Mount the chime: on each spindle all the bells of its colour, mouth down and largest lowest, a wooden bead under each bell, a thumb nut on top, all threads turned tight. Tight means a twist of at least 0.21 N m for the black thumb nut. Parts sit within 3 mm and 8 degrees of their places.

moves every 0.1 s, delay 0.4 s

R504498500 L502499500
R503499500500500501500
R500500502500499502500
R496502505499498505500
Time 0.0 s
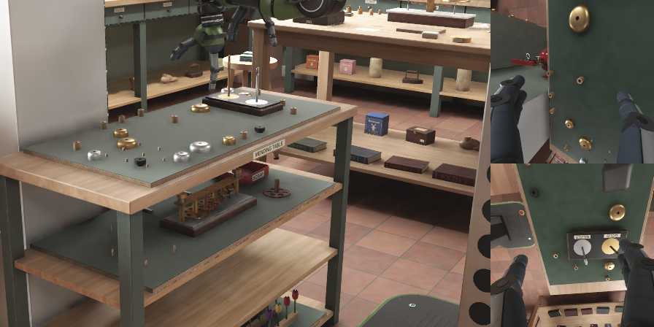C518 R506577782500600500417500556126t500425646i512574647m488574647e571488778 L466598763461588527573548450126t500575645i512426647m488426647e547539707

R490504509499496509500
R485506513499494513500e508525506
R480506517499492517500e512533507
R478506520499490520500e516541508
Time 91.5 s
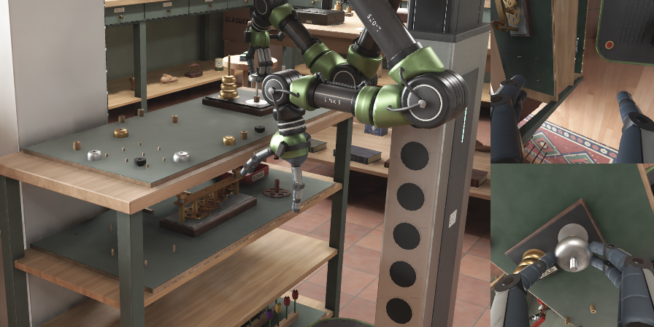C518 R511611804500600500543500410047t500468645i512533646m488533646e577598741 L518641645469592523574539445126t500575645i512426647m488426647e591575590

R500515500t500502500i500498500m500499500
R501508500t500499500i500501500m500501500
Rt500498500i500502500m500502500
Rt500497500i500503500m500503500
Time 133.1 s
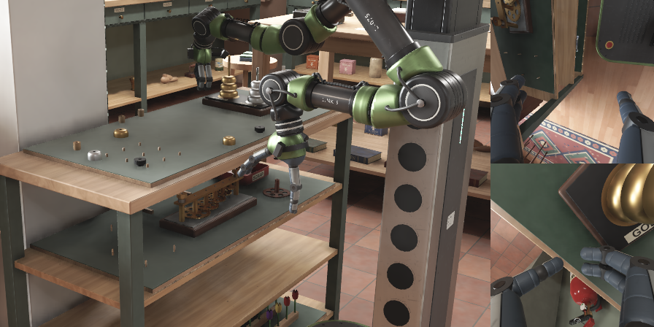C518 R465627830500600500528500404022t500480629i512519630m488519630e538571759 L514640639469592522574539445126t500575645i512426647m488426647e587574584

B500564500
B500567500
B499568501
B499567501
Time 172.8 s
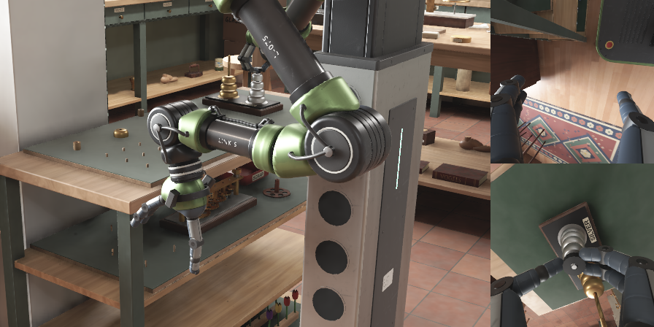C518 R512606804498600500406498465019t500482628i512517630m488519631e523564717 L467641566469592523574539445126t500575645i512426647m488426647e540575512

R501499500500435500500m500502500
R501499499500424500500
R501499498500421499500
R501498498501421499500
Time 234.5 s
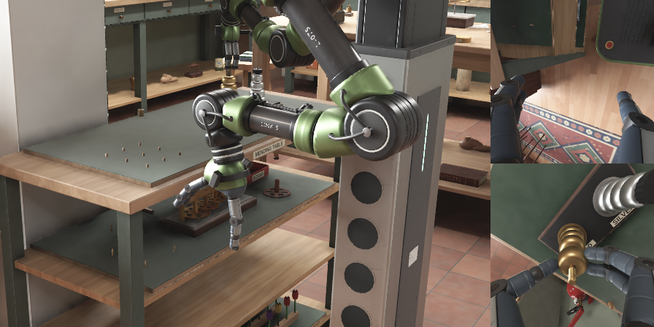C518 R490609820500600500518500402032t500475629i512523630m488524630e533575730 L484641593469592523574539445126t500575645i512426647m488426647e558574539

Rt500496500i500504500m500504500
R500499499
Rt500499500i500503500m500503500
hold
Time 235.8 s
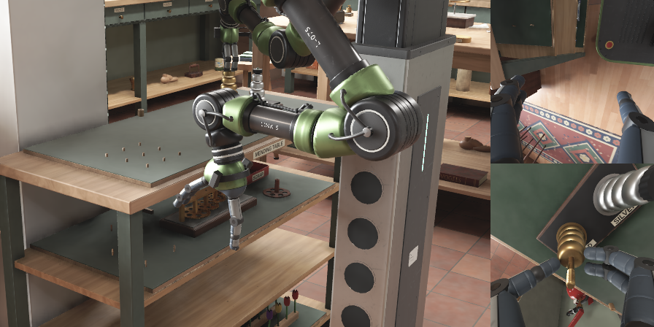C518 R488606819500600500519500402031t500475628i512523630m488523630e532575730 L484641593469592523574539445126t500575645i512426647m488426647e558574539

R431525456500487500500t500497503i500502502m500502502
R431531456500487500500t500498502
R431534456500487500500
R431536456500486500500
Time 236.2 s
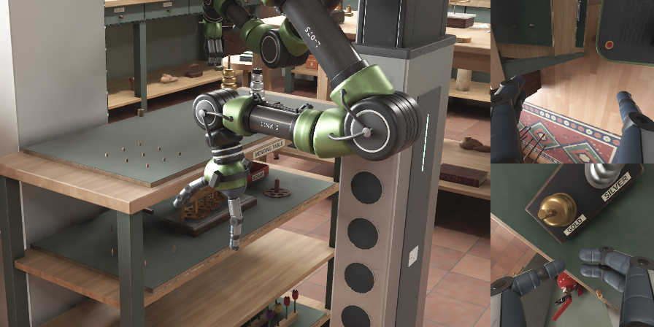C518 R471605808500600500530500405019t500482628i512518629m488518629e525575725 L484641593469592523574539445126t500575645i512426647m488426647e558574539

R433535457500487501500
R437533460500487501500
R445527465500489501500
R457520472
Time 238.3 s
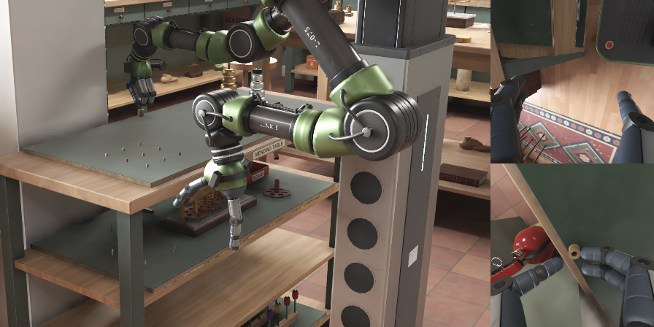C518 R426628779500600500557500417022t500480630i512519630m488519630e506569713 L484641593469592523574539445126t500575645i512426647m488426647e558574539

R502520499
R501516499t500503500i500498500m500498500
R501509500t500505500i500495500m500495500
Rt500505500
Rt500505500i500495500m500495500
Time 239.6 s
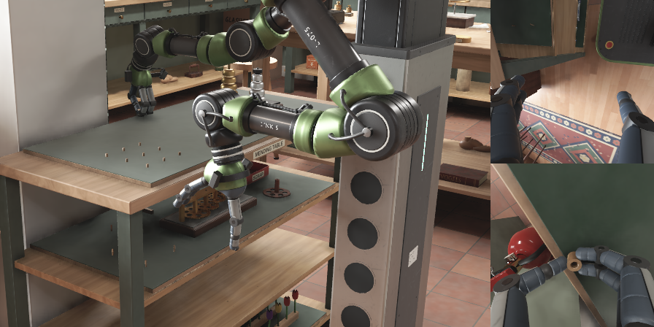C518 R426634778500600500557500418010t500487630i512513631m488514631e505568714 L484641593469592523574539445126t500575645i512426647m488426647e558574539

R534461521498507499500
R547456528497510498500
R555454533496511498500
R560454536496512498500
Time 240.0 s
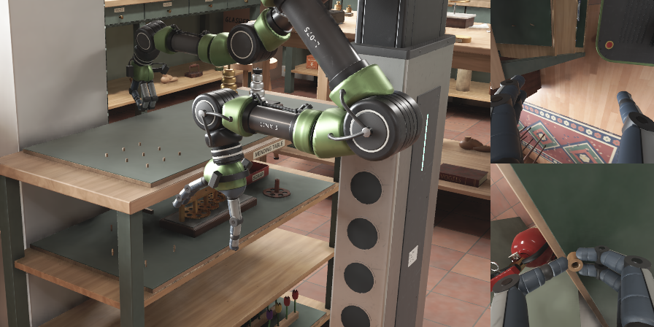C518 R428628780500600500557500418009t500487629i512513631m488514631e507570714 L484641593469592523574539445126t500575645i512426647m488426647e558574539

R562455538496512498500
R564457539497513498500
R565459539498513498500
R566462539499513499500
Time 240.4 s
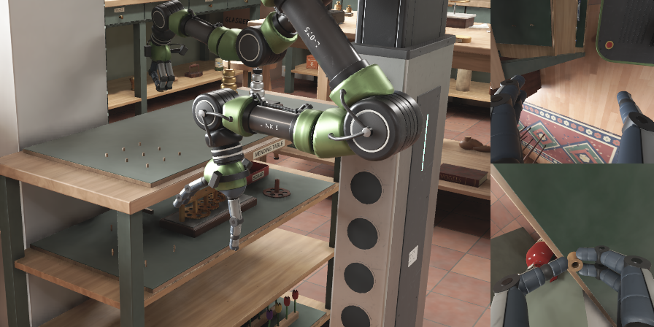C518 R444614791502600496547496412009t500487629i512513631m488514631e514572719 L484641593469592523574539445126t500575645i512426647m488426647e558574539

R567465540499512499500
R565471539499512500500
R560478536500511500500
R550486529500508500500
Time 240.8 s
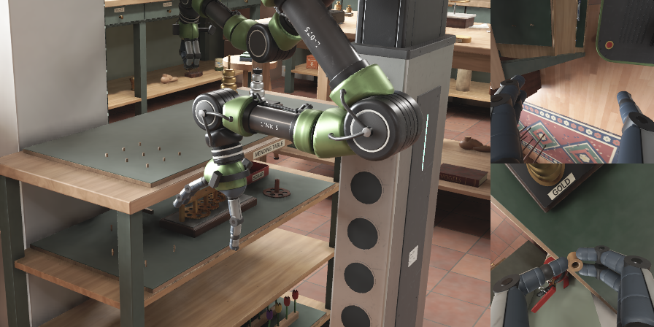C518 R465601805502600493533493406009t500487629i512513631m488514631e520570727 L484641593469592523574539445126t500575645i512426647m488426647e558574539

R537493522500505499500
R523496513t500502500i500496498m500496498
hold
R505499501
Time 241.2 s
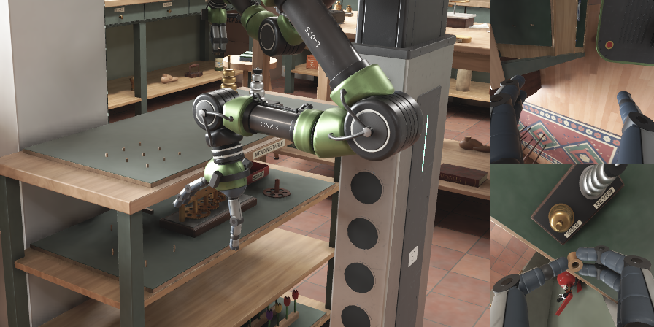C518 R484593817501600492521492403009t500487629i512513631m488514631e527567735 L485641593469592523574539445126t500575645i512426647m488426647e558574539

R502499499501500500500
hold
hold
hold
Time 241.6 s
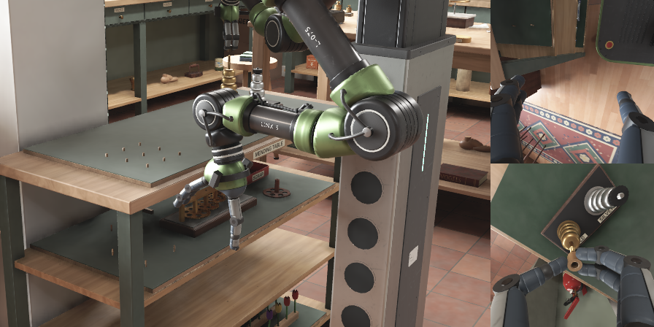C518 R490592821502600492519492402009t500487630i512513631m488513631e530566737 L484641593469592523574539445126t500575645i512426647m488426647e558574539

hold
hold
R499499498
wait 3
R500502498
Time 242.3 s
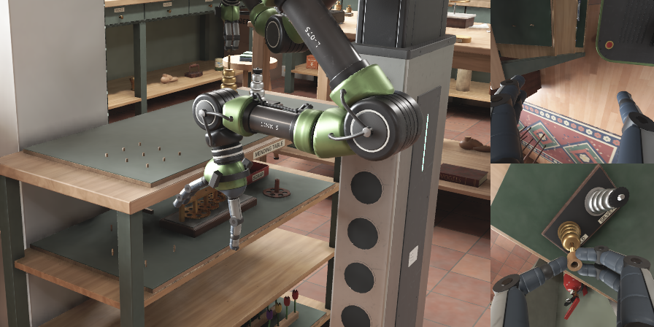C518 R490593821502600493519492402009t500487630i512513631m488513631e530566737 L484641593469592523574539445126t500575645i512426647m488426647e558574539

R500506498
R500509498
R500511499
R500516499
R500523499
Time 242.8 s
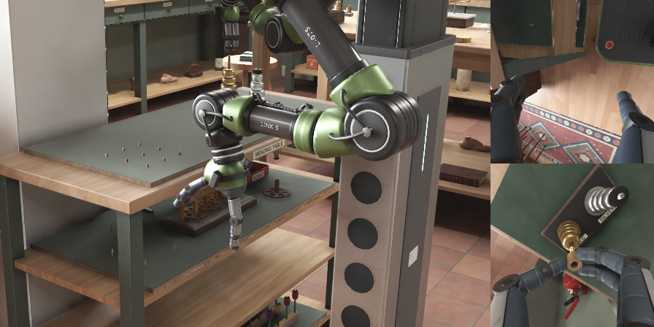C518 R490593821502600493519492402009t500487630i512513631m488513631e530567736 L484641593469592523574539445126t500575645i512426647m488426647e558574539

R500525499
R501523498i500498499m500498499
R501515499t500501500i500499500m500499500
R501508499t500499500i500501500m500501500
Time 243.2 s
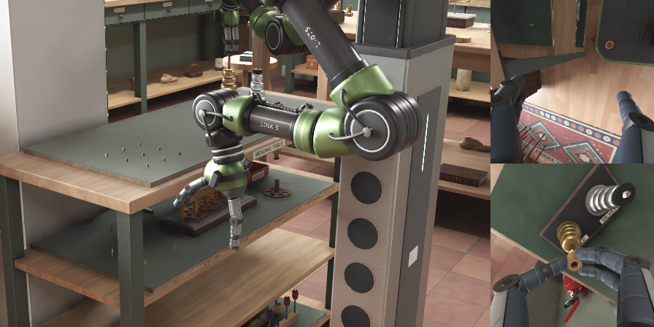C518 R489598821502600492519492402009t500487630i512513631m488513631e530568735 L484641593469592523574539445126t500575645i512426647m488426647e558574539

R500503499t500498500i500502500m500502500
Rt500496500i500504500m500504500
Rt500495500i500505500m500505500
Rm500503500
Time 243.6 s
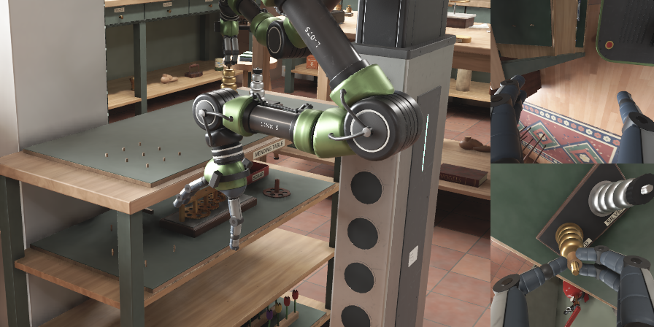C518 R489605821502600492519492402010t500486630i512513631m488513631e531570734 L484641593469592523574539445126t500575645i512426647m488426647e558574539

Ri500502500
Rt500499499
Rt500500499
R500494498t500493499i500507499m500508499
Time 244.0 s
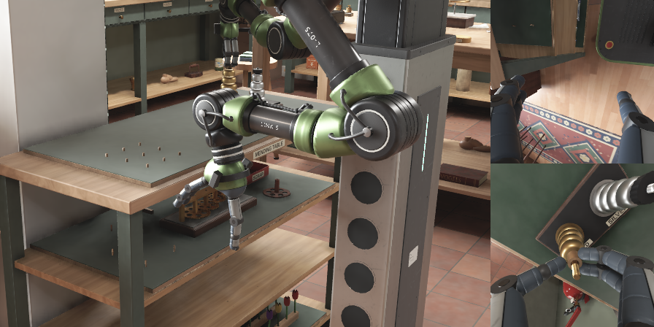C518 R489605821502600493519492402018t500482630i512517631m488517631e531570734 L484641593469592523574539445126t500575645i512426647m488426647e558574539

R498485498t500491500i500509500m500509500
R493477494501500500500m500508500
R486473487i500504500
R481479474502500501500
R479491458503500501500
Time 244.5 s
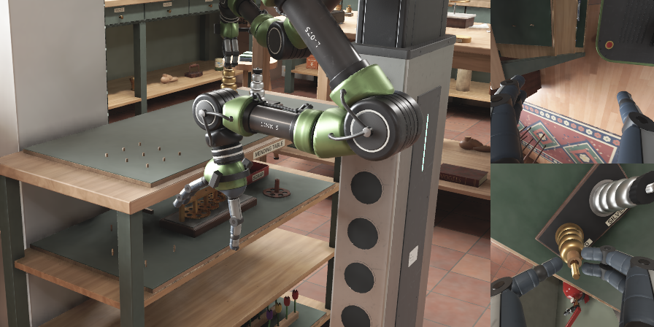C518 R489604821502600492519492402031t500475629i512523631m488523631e531570734 L484641593469592523574539445126t500575645i512426647m488426647e558574539

R482505441504500501500
R489516429504501501500
R496522422504501501500
R502526419504500500500
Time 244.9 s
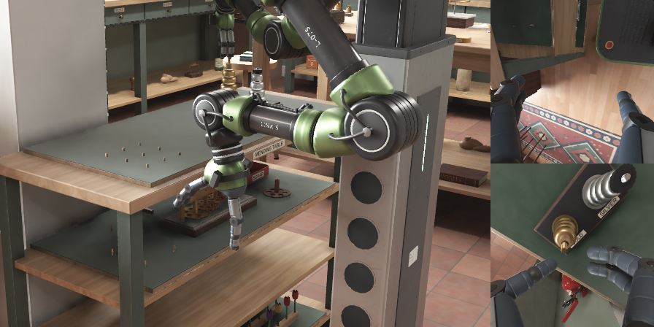C518 R484598814501600495519495402038t500472630i512527631m488527631e529572731 L484641593469592523574539445126t500575645i512426647m488426647e558574539

R506528418503500500500
R509529418
R510529419
R511528419
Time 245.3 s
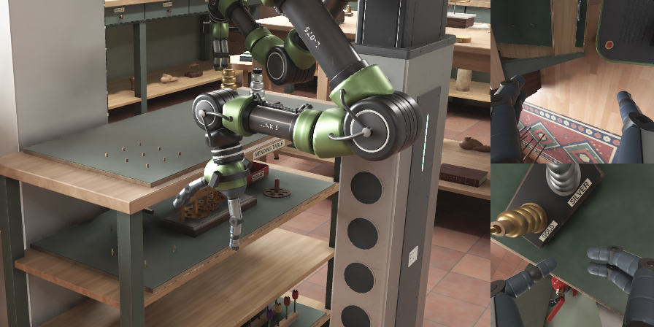C518 R482604790500600500519500402038t500472630i512527631m488527631e533587712 L484641593469592523574539445126t500575645i512426647m488426647e558574539

R511527419
R511526419
R511526418
R511525418
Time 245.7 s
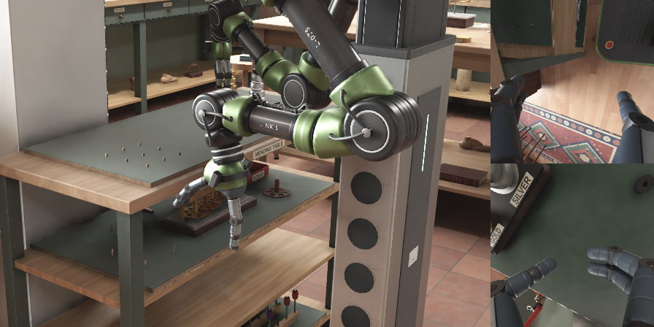C518 R486613764500600502519502402038t500472630i512527631m488527631e543598692 L484641593469592523574539445126t500575645i512426647m488426647e558575539

R509523421
R507520426
R505516438
R503511452
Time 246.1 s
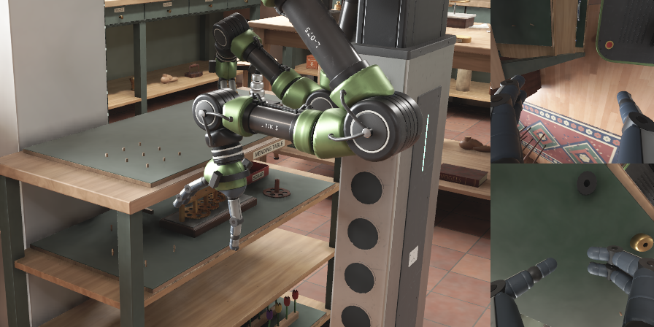C518 R490622738500600502519502402038t500472630i512527631m488527631e558602675 L484641593469592523574539445126t500575645i512426647m488426647e558575539

R502507468
hold
hold
hold
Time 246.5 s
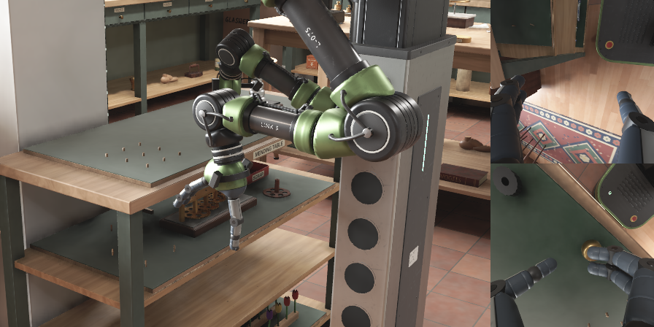C518 R492628716500600502519502402038t500472630i512527631m488527631e571603669 L485641593469592523574539445126t500575645i512426647m488426647e558575539

R500500499
hold
R500501500
R500510501
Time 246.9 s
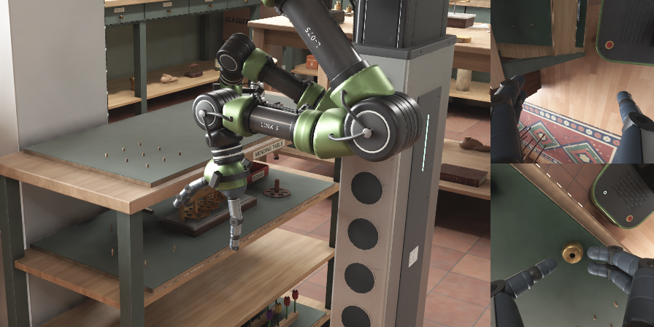C518 R493629712500600501519501402038t500472630i512527631m488527631e573602668 L484641593469592523574539445126t500575645i512426647m488426647e558575539

R500519501499501500500
R500522501
R500518501
hold
R500505500t500504500i500496500m500496500
Rt500505500i500495500m500495500
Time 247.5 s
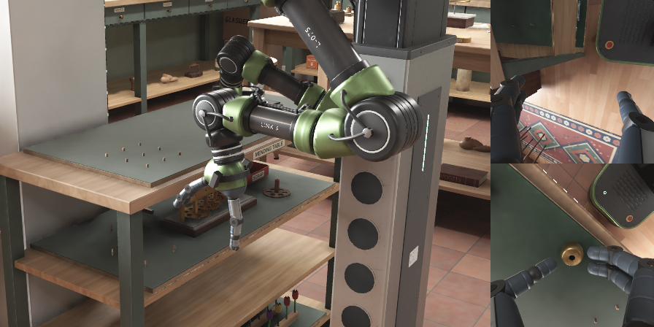C518 R492632712500600501518501402038t500472630i512527631m488527631e574602668 L485641593469592523574539445126t500575645i512426647m488426647e558575539

Ri500495500m500495500
Rt500505500i500495500m500495500
Rt500505500i500495500m500495500
Rt500502500i500495500m500495500
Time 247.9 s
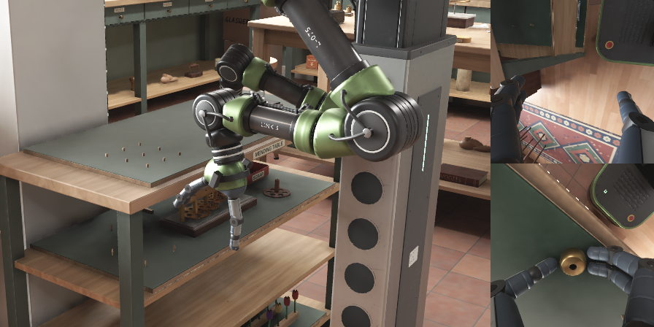C518 R492635712500600501518501402036t500473629i512525631m488525631e574602668 L485641593469592523574539445126t500575645i512426647m488426647e558575539

Rt500502499i500499499m500499499
Rt500506497i500497498m500497498
Rt500510495i500495497m500495497
hold
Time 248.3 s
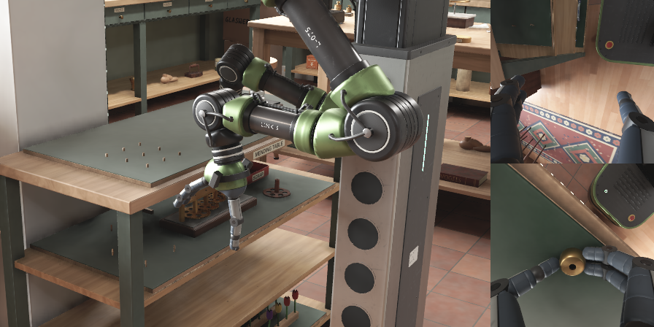C518 R492635712499600501518501402028t500476630i512520631m488520631e574602668 L485641593469592523574539445126t500575645i512426647m488426647e558575539

R501500499i500494497m500494497
R501496499
R500491501
R500484507t500508497i500493497
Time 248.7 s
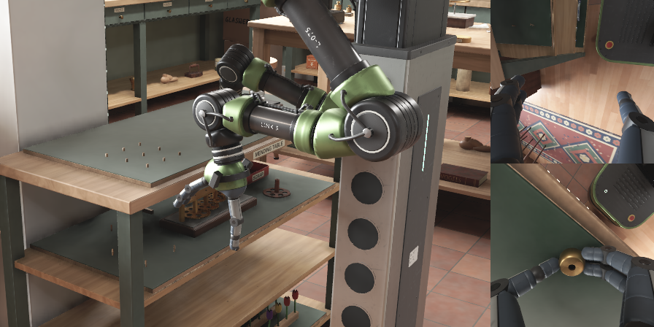C518 R492636712500600501518501402026t500477628i512520630m488520630e574602668 L485641593469592523574539445126t500575645i512426647m488426647e558575539

R500478516
R500470532
R500464548
R500460562
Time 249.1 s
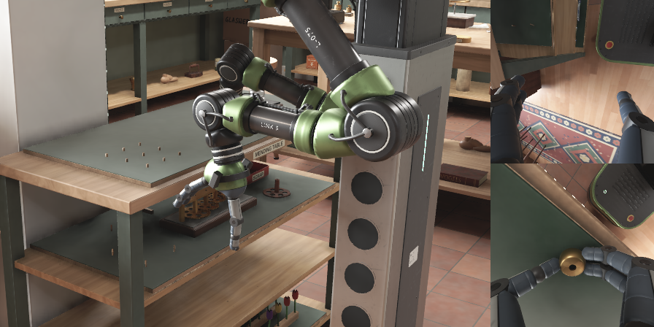C518 R492634712500600500518500402026t500477628i512520630m488520630e574602668 L484641593469592523574539445126t500575645i512426647m488426647e558575539

R500458570
R501459575
R502460577500500500500
R502462579
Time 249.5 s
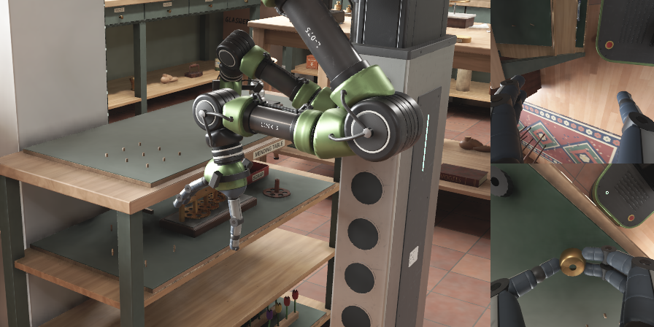C518 R492625723500600500518500402026t500477628i512521630m488520630e564603671 L485641593469592523574539445126t500575645i512426647m488426647e558575539

R502463579
R501465580
R501467580
R501470581
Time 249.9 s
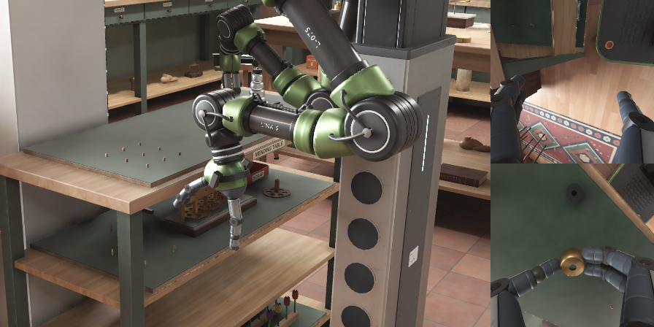C518 R491612747500600499518500402026t500477628i512521630m488520630e549600685 L484641593469592523574539445126t500575645i512426647m488426647e558575539

R502472582
R502476583
R502480583
R502487578501500500500
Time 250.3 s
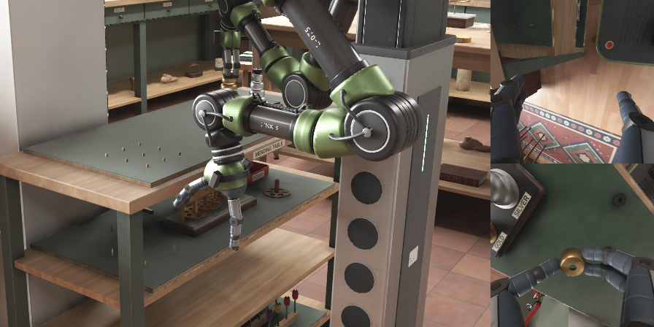C518 R490601773500600499518499402026t500477628i512521630m488520630e538593704 L484641593469592523574539445126t500575645i512426647m488426647e558575539

R501494571
R501501556
R500505540
R500505522
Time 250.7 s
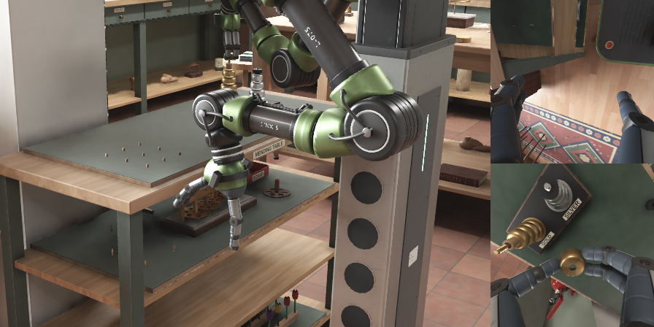C518 R490594801500600499518499402026t500477628i512521630m488520630e532580723 L484641593469592523574539445126t500575645i512426647m488426647e558575539

hold
hold
hold
Rt500507498i500492496m500493497
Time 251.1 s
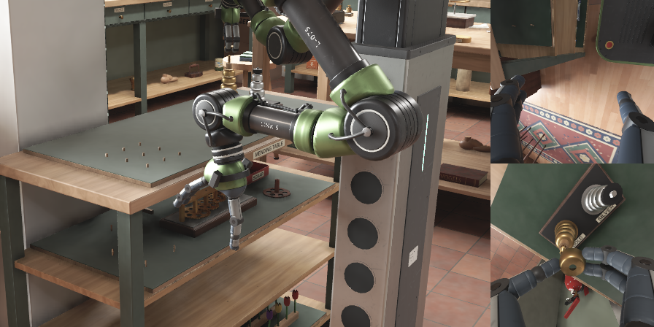C518 R490594819500600499518499402026t500477628i512521630m488520630e531571733 L484641593469592523574539445126t500575645i512426647m488426647e558574539

R500499499
R500502499
R500507498
R500512498
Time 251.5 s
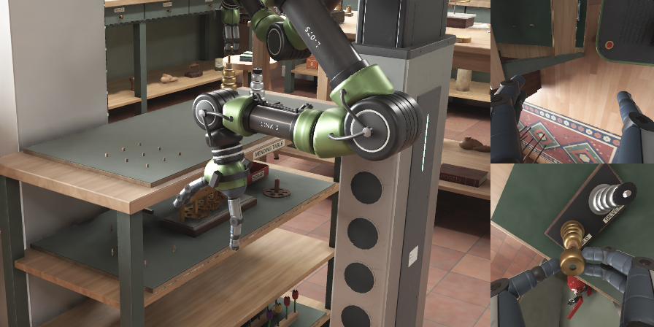C518 R490594821500600500518500402026t500477628i512521630m488520630e531571733 L484641593469592523574539445126t500575645i512426647m488426647e558574539

R500514498
R500513499
R500510499
R500509499
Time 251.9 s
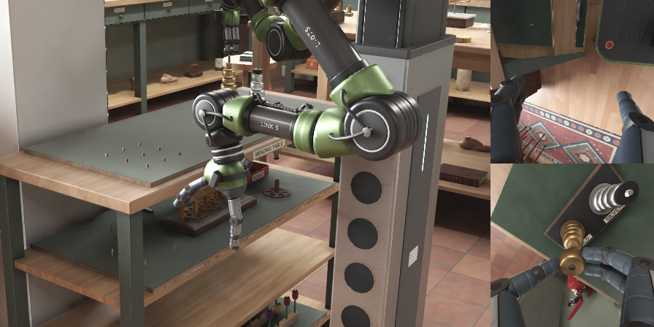C518 R489596821500600500518500402026t500477629i512520630m488520630e531572733 L484641593469592523574539445126t500575645i512426647m488426647e558574539

R500510499
R501512498
R500515498
R500512499t500504499i500496499m500497499
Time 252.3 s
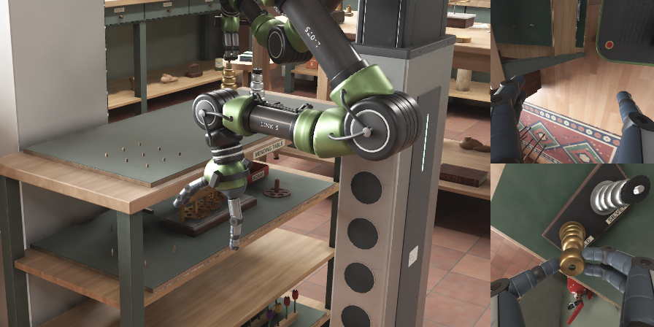C518 R489601821500600500518500402026t500477629i512520630m488520630e531573732 L484641593469592523574539445126t500575645i512426647m488426647e558574539

R500507499t500501500i500500501m500499500
Rt500499500i500502500m500502500
Rt500497500i500503500m500503500
Rt500496499i500504499m500504499
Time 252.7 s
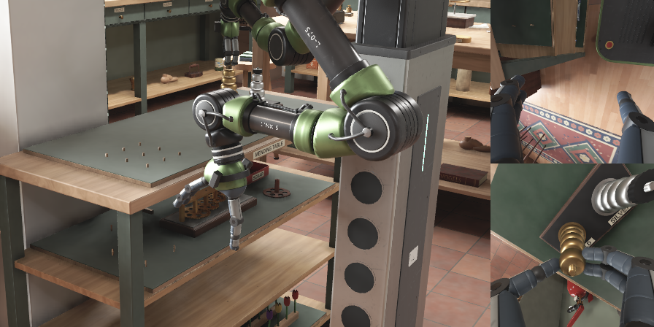C518 R489605821500600500518500402026t500477629i512521630m488520630e532574731 L484641593469592523574539445126t500575645i512426647m488426647e558575539

hold
Rt500498500i500504500m500504500
hold
R501499499t500499501
